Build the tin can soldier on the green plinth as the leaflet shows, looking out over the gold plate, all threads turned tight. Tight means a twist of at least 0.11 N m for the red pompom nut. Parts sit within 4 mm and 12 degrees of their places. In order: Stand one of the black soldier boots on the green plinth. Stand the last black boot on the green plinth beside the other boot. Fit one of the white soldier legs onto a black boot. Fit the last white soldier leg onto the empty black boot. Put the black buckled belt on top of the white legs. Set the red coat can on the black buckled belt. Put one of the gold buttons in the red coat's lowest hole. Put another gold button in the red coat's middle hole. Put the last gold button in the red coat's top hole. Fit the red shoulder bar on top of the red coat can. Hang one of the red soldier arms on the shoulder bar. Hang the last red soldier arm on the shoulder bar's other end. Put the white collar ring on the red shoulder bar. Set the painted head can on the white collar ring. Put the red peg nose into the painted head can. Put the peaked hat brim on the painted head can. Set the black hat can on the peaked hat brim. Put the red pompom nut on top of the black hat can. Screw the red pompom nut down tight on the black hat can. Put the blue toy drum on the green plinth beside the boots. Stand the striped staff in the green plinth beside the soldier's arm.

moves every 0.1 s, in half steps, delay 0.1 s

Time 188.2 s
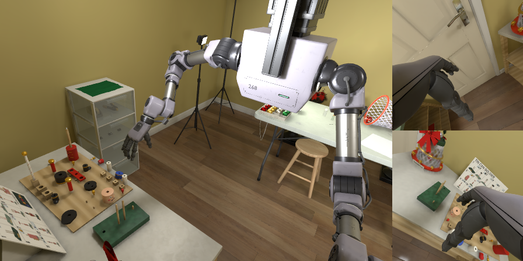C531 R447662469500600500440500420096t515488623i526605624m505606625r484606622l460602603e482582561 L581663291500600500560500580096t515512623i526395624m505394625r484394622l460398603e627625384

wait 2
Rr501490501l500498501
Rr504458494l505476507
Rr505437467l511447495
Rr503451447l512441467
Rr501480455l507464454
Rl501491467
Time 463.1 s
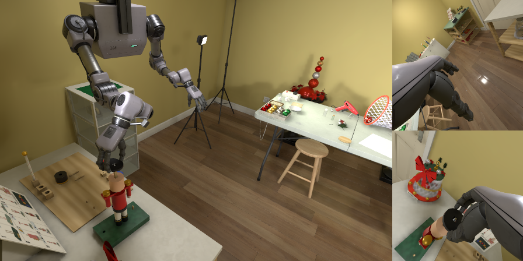C531 R435638414496600496455495411055t514508624i523579625m505576625r488543555l472540550e403609503 L509663596515599501436509576096t515512623i526395624m505394625r484394622l460398603e436616678

R500508500
R500504500
R500502500
hold
hold
R500524500
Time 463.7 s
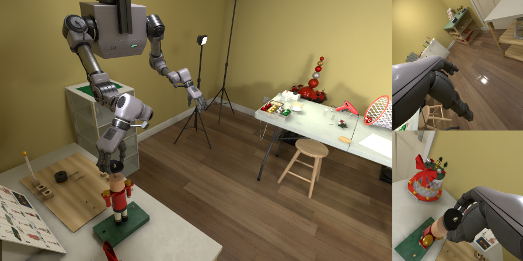C531 R435639414496600496455495411055t514508624i523578625m505576625r488543555l472540550e403609504 L509663596515599501436509576096t515512623i526395624m505394625r484394622l460398603e436616678

R500546500
R500550502
R500540500
R500522500500500500500
hold
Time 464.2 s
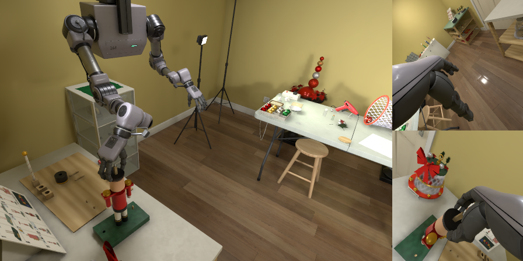C531 R435649414496600496455495411055t514508624i523578625m505576625r488543555l472540550e402611505 L509663596515599501436509576096t515512623i526395624m505394625r484394622l460398603e436616678

hold
Rt501507500i500499500m500494499
Rt500502500i500499500m500498500
Rt500499500i500501500m500501500
hold
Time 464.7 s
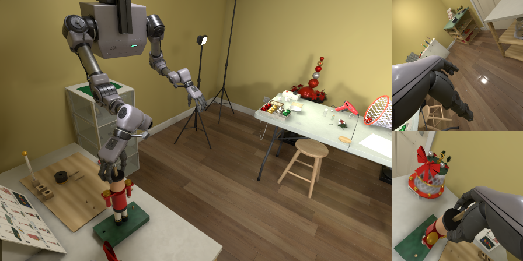C531 R435649414496600496455495411056t514507624i523579625m505577625r488543555l472540550e402611505 L509663596515599501436509576096t515512623i526395624m505394625r484394622l460398603e436616678

Rt500499500i500501500m500501500
Rt500499500i500502500m500501500
Rt500497500i500503500m500503500
Rt500495500i501509500m500508500r500499503l500499503
Rt501496500i501509500m500510500r500499505l501498505
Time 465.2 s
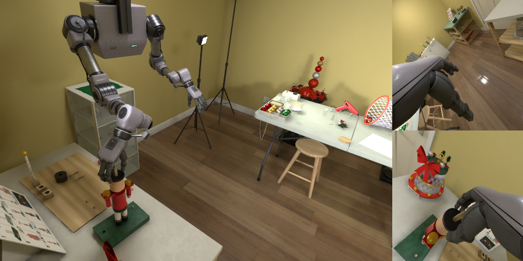C531 R435649414496600496455495411062t514504624i524582625m505580625r488543556l472540550e402611505 L509663596515599501436509576096t515512623i526395624m505394625r484394622l460398603e436616678

Rt501499500r500499505l501497506
Rt501501500i500502500r500499505l500499505
Rt500502500r500499505l500500504
R500498500t500502500r500498504
R496482502
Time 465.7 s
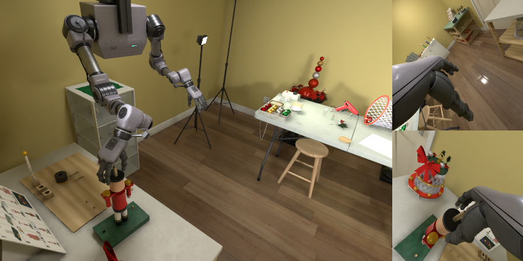C531 R435649414496600496455495411072t515503624i524590625m505589625r489541564l473538559e402611505 L509663596515599501436509576096t515512623i526395624m505394625r484394622l460398603e436616678

R490464506r500499501
R478452513498500494500
R467456521494500486500
R451504528491498474500
R443556532485498461500
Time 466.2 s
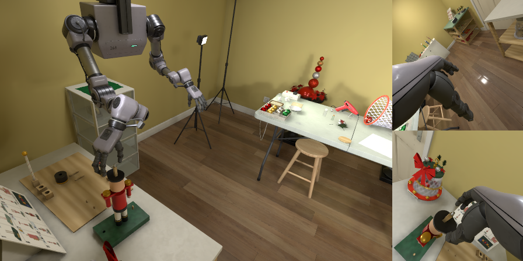C531 R431640417501600494455495411071t515504624i524590625m505589625r489540566l473538559e398615507 L509663596515599501436509576096t515512623i526395624m505394625r484394622l460398603e436616678

R443590532483498457500
R453602524485498459500
R470596513487498464500
R486582502487500468500
R504552490493500480500
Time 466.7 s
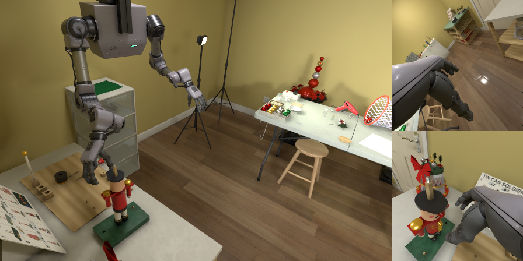C531 R420661423536591481456499410071t515504624i524590625m505589625r489540566l473538559e369631523 L509663597515599501436509576096t515512623i526395624m505394625r484394622l460398603e436616678

R517528485496500492500
R514510486498500498500
hold
hold
hold
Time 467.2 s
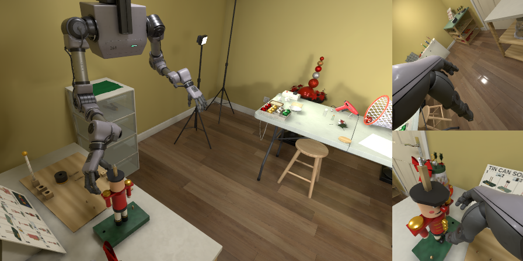C531 R422669420545587478456500410071t515504624i524590625m505589625r489540566l473538559e368631523 L509663596515599501436509576096t515512623i526395624m505394625r484394622l460398603e436616678

hold
R506502496
R512502492
R512500492
R508500494
